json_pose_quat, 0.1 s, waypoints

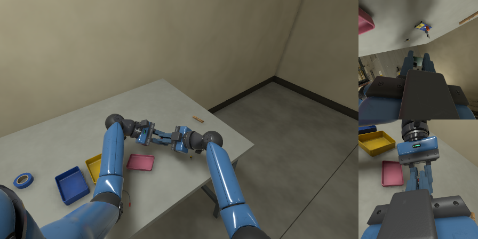R 608 266 125, 14 92 -38, 87 7 49, 9. L 638 263 84, 34 -79 -51, 87 5 50, 24. Camera 110 27 711, 71 24 -66, 31 -95 0
{"right": {"position": [0.608, 0.266, 0.125], "rotation": [0.231, -0.455, -0.694, -0.508], "gripper": 0.009}, "left": {"position": [0.638, 0.263, 0.084], "rotation": [0.476, 0.675, 0.548, -0.134], "gripper": 0.024}}

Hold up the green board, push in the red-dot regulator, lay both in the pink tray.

{"right": {"position": [0.609, 0.268, 0.123], "rotation": [0.230, -0.455, -0.694, -0.508], "gripper": 0.000}, "left": {"position": [0.639, 0.264, 0.084], "gripper": 0.000}}
